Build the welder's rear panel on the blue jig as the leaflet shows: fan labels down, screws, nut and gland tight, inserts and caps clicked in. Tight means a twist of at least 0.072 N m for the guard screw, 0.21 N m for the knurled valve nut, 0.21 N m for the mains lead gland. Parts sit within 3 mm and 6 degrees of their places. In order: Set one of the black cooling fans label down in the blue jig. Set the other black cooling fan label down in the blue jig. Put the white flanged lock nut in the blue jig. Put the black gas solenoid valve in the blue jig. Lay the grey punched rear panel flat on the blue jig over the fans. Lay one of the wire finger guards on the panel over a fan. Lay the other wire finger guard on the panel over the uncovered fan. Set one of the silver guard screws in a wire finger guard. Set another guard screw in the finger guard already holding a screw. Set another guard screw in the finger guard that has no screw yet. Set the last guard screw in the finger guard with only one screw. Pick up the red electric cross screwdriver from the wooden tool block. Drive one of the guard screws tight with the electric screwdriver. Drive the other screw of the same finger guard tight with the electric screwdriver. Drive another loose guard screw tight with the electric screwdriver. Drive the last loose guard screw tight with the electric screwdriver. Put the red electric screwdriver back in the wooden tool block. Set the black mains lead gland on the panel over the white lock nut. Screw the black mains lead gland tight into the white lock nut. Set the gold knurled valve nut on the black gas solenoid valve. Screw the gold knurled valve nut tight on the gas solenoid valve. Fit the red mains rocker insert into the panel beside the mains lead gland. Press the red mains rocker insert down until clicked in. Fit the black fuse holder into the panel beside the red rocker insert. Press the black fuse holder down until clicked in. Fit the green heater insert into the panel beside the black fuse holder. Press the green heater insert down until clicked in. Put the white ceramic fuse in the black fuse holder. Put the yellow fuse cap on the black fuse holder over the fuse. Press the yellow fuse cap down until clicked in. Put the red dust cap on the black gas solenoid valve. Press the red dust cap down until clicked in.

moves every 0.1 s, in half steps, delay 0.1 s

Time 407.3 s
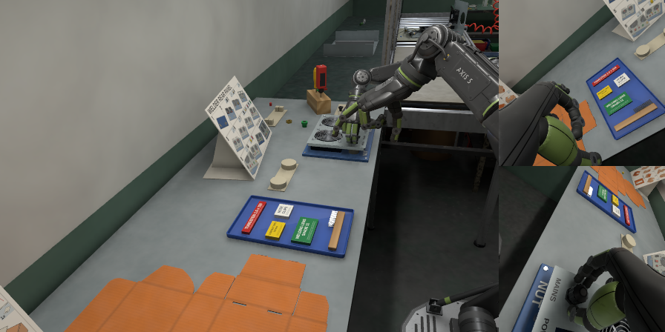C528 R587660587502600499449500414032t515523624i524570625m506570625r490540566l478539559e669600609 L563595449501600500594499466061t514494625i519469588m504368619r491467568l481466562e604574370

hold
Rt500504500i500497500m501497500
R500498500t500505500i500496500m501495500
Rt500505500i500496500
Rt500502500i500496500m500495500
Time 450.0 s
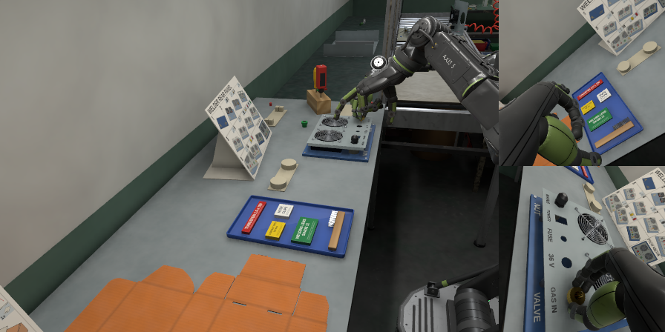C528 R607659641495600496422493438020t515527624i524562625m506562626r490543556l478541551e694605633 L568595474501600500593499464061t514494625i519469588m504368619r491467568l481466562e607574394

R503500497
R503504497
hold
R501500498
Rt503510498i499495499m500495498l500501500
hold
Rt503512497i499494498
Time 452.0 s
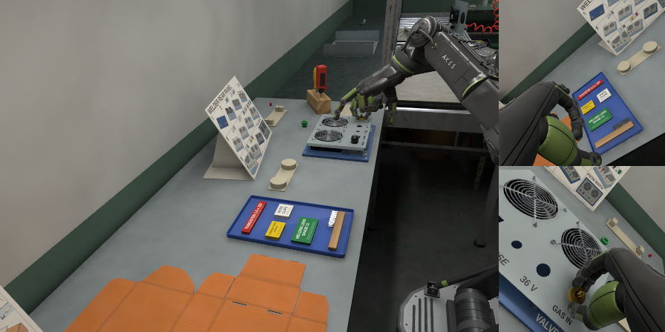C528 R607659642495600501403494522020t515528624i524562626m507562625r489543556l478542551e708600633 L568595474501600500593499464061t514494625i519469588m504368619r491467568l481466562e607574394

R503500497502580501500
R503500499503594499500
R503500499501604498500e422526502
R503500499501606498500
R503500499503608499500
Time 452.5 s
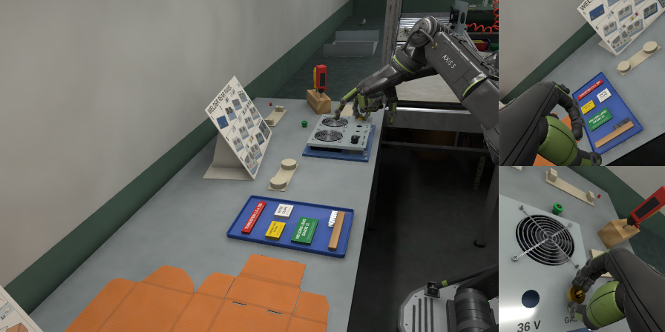C528 R608659642497600505445494583020t516528624i524563626m507563625r489543556l478542551e698605633 L569595474501600500593500464061t514494625i519469588m504368619r491467568l481466562e607574394

R504500500503606499500
R504500502501596498500e403522477
R504500500501584498500
R503502499502580496500e421472481
R504504500500584496500e418434482
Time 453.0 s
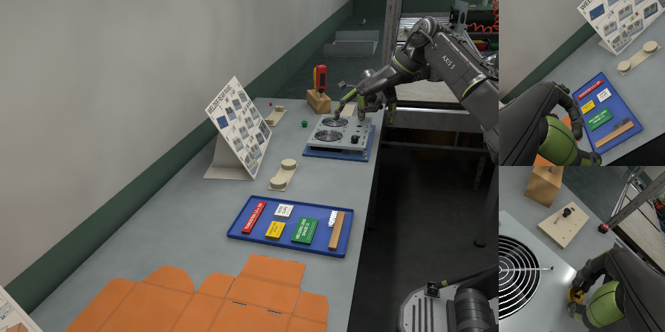C528 R608659642503600506531493595020t517527624i524563626m507562625r489543556l478542551e674612629 L568595473501600501593499464061t514494625i519469588m504368619r491467568l481466562e607574394

R504500502501588498500e422428478
R504498502501564498500e446456480
R505498502501528498500
hold
Rt500512497m499496499
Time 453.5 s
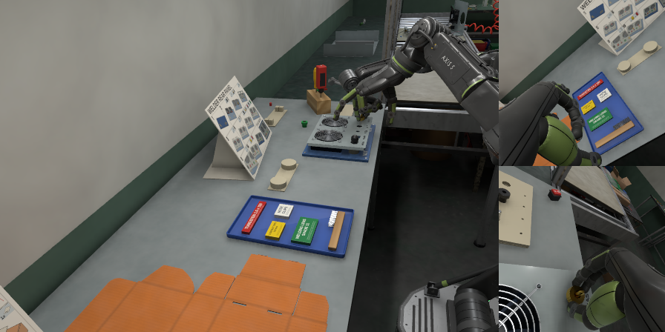C528 R608659641507600504578492562019t517527624i524563626m507561625r489543556l478542551e659599625 L568595473501600501593499464061t514494625i519469588m504368619r491467568l481466562e607575394

Rt500511498m500497499
R504500502499500502500t500505499i499498499m500499499
Rt500499500i500501500m500501500e500492500
R502498501496500505500t500498500i500503500m500503500
R500496500495496506500t500496500i500505500m500505500
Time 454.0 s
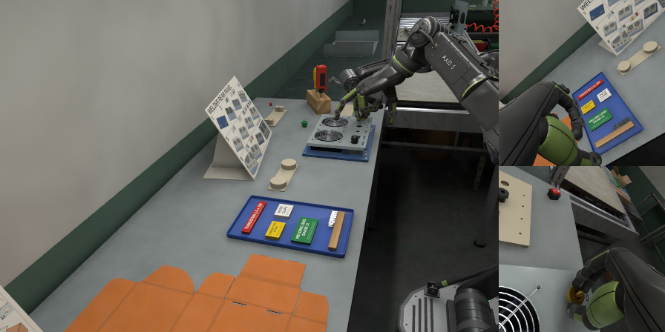C528 R608659641506600504579493561021t517525625i524563625m507561625r489543556l478542551e659599625 L568595473501600501593499464061t514494625i519469588m504368619r491467568l481466562e607574394

R500498500496464505500i500505500m500505500e523484513
R500496500497422503500t500498500i500505500m500505500r500499501l500499501
R503496497499400502500t499501500m500504501r500498504l500500503
R503496497499396502500t499502500r500499503l500499504
R503498497499394502500r500499507l501498506
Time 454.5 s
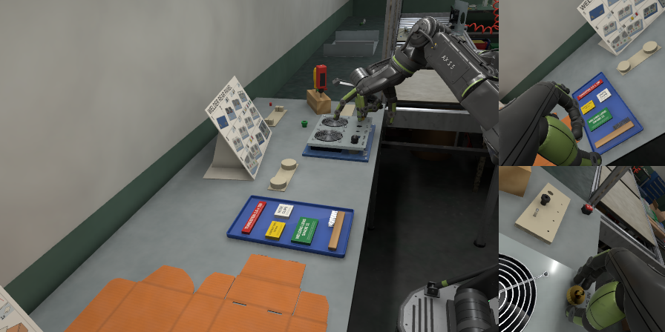C528 R608659642502600502543498590031t516522625i524569626m507568625r490542558l478541552e669595629 L568595474501600501593499464061t514494625i519469588m504368619r491467568l481466562e607575394

R501496498499394502500t499501500
R501496498499394502500l501500502
R503496499499394502500r500500502l500500502
R503496499499400502500r500500502
R502496501499408502500l501499502
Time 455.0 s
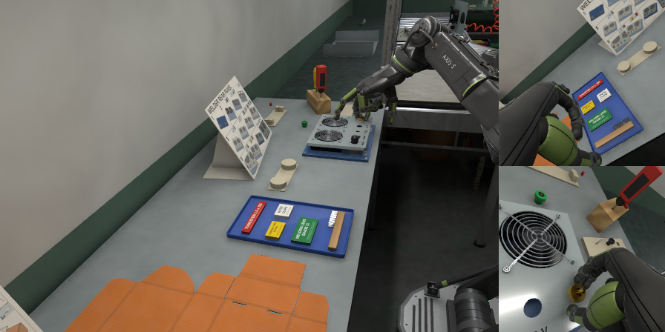C528 R608660641501600502448499585031t515524625i524570626m507569626r490541564l478540558e694595634 L568595474501600501593499464061t514494625i519469588m504368619r491467568l481466562e607574394

R502498501499416502500
R500498500499424502500
R500496500499432502500
R502496501499434502500e504494502
R504498502499436502500
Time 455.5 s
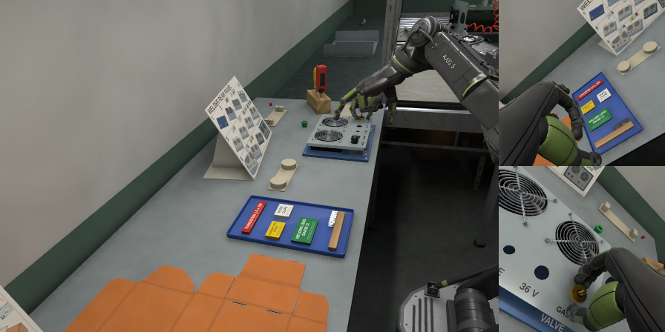C528 R608660641500600501404499526031t515524625i524570626m507569626r490541566l479539560e705595633 L568595474501600500593499464061t514494625i519469588m504368619r491467568l481466562e607574394

R501498503499436502500
R500498500500434500500
R501496498500426500500
R501498498497418501500
R499498497497432503500
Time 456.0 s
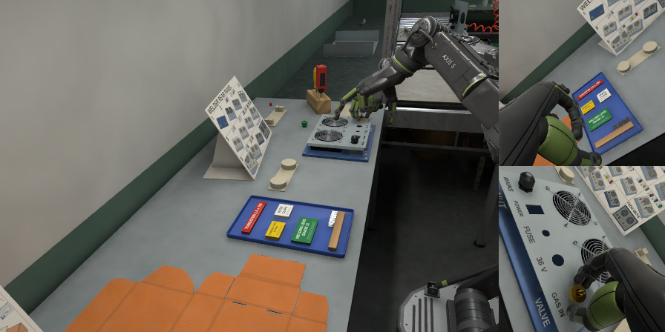C528 R608659642499600500406499466031t515524625i524570626m507569626r490541566l479539560e700595634 L568595474501600500593499464061t514494625i519469588m504368619r491467568l481466562e607574394

R500496496499464502500
hold
hold
R503498499
Rt500506500i500494500m500494500
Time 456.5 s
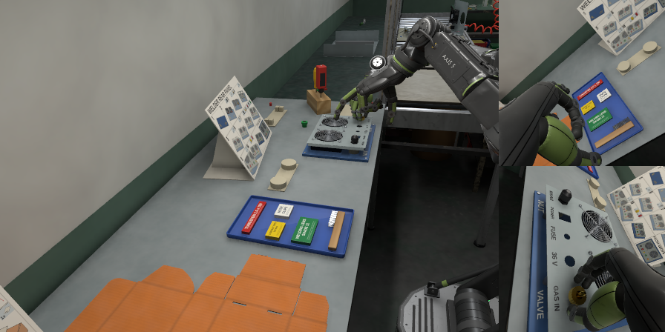C528 R608659641499600498421498438031t515524625i524570626m507569626r490541566l479539560e693597634 L569595474501600500593499464061t514494625i519469588m504368619r491467568l481466562e607574394

hold
Rt500506500i500494500m500494500
Rt500501500i500494500m500500499
Rt500503499i500498500m499497499
Rt500508498i499497499m499495498r500500499l500500499
Rt501510497i499497498m500494498r500500497l500500497
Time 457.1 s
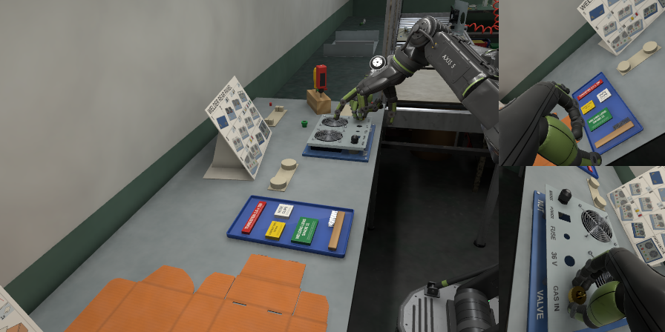C528 R608659641499600498421498438022t515527625i524564626m506566626r490541566l479539560e693597634 L568595474501600500593499464061t514494625i519469588m504368619r491467568l481466562e607574394

Ri499496498
Rm500494498r500500497l501500497
Rt501509498i499495499r500500497l501501498
R503496499500518500500l501501498
R503496499501552498500r500500497l500500498
R503498499503576499500l500500498
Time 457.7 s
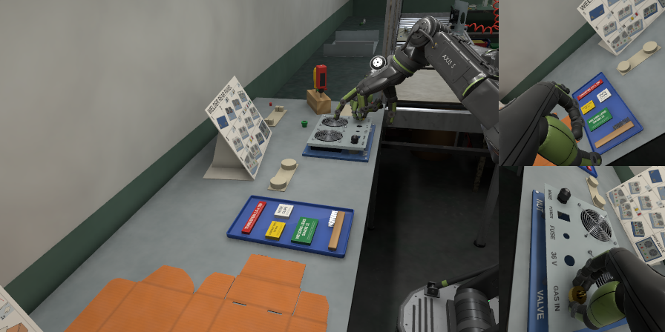C528 R608659641499600498419498442021t515528624i524564625m506565626r490540561l479540555e694597634 L568595474501600500593499464061t514494625i519469588m504368619r491467568l481466562e607574394

R503498497502576501500t501510498r500501497l500500498
R503496497502570501500t501511497i499494498m500493497r500501497l500501498
R503498499500568500500t502512497i499493498m500492497l500501498
R503498499500568500500m500491497r500501498
R503496497500566500500l500501499
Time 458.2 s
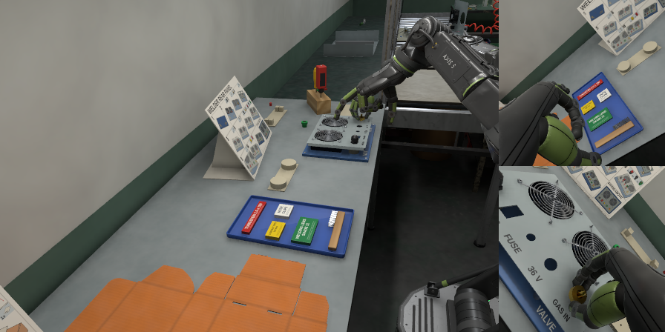C528 R608660641499600500400499504020t514529624i524564625m507566626r490541557l478541552e705595633 L568595474501600501593499464061t514494625i519469588m504368619r491467568l481466562e607574394

R503498497500566500500r500501499
R503498497502574501500
R503498497503586499500
R503498499501594498500
R503498499501602498500
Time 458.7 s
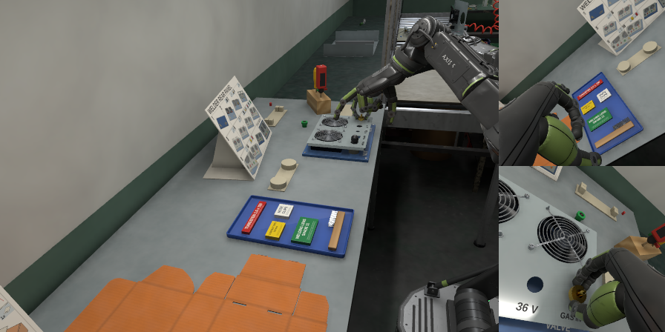C528 R608660641499600501424499565020t515530624i524565626m507566626r490542556l478542551e701596634 L568595474501600500593499464061t514494625i519469588m504368619r491467568l481466562e607574394

R503498499501606498500
R503498499501608498500e401508490
R504498500502606496500t500509498m499493498r500501499
R504498500502606496500t499508498i498493498m499494498e401506477
R503500499501606498500i499494498m500495498
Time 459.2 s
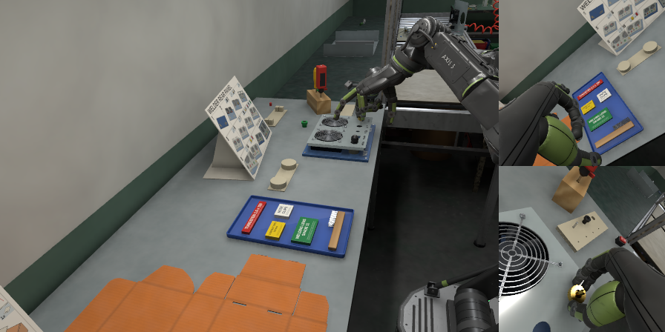C528 R608659642501600502510498600020t516529624i524564626m507564626r490542556l478542551e678598632 L568595474501600500593499464061t514494625i519469588m504368619r491467568l481466562e607574394

R503500499501606498500m500496499e417504469
R505500498501588498500t500510497e429486472
R503498497501548498500t500512497m500496498
Rt500513497i498493499m500495498
R504498500i498493498
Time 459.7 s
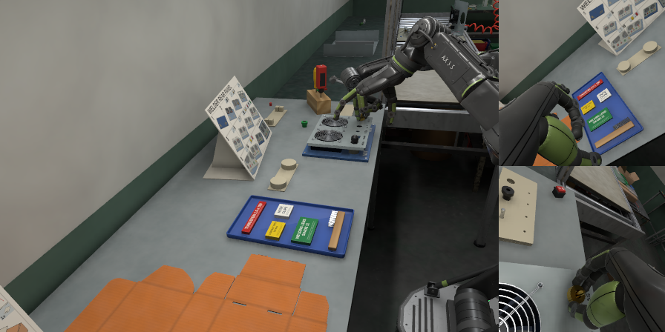C528 R608660641503600501578497562020t516528624i525564625m506563626r490543556l478542551e660597625 L568595474501600500593499464061t514494625i519469588m504368619r491467568l481466562e607575394

hold
Rt500508498i499496499m500497499
Rt500502500i500499500m500499500e498492499
Rt500499500i500502500m500502500
Rt500497500i500504500m500504500
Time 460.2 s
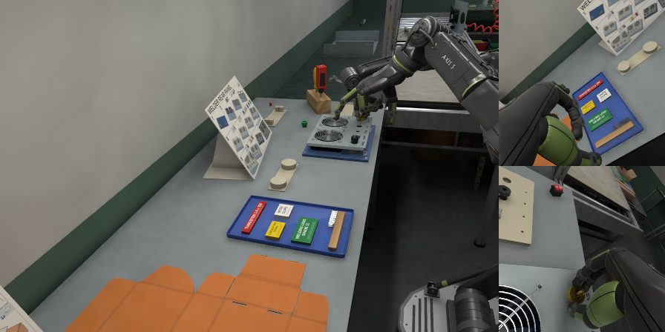C528 R608659641503600501579497561021t516528625i524564626m507563626r490543556l478542551e660597625 L568595474501600501593499464061t514494625i519469588m504368619r491467568l481466562e607574394

Rt500496500i500505500m500506500
hold
Rt500499500i500503500m500503500r500499502l500499501
Ri500501500r500498504l501498503
R501498498l501498505
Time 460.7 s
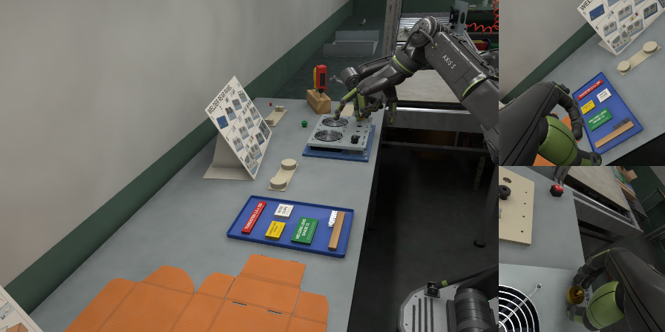C528 R608660641503600501579497562031t516523625i524570626m507569626r490543556l478541551e660596625 L568595474501600501593499464061t514494625i519469588m504368619r491467568l481466562e607574394

R501498498r500499506l500499503
Rl500500502
R501498498t499500500r500500504l500500502
R501498498500484500500e501486503
R501498498500444500500r500500502l500500502
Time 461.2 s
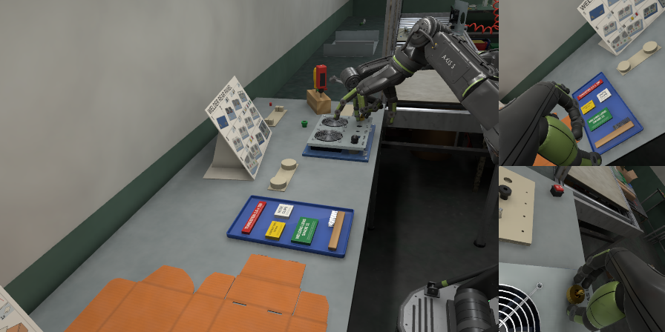C528 R608660641503600501578497562031t515524625i524570626m507570626r490541563l478540556e660596625 L568595474501600501593499464061t514494625i519469588m504368619r491467568l481466562e607574394

R503496499499410502500
R505496498499396502500l500500502
R505496498499394502500r500499501
R503496499500394500500l501500501
R501496498500394500500
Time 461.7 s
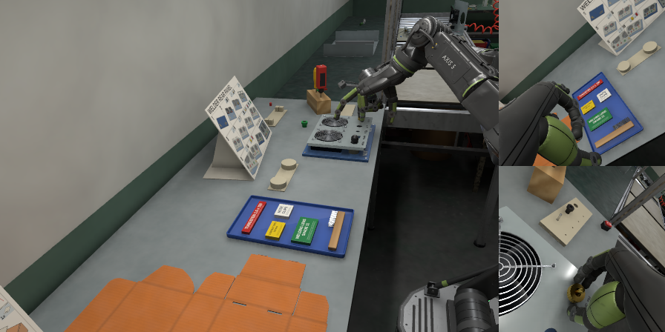C528 R608660641502600502514498599031t515524625i524570626m507570626r490540565l478539559e675593631 L569595473501600501593500464061t514494625i519469588m504368619r491467568l481466562e607575394

R501498498499396502500
R503498499499396502500e595502504
R504496502499404502500
R502496501497412501500
R502498501497422501500
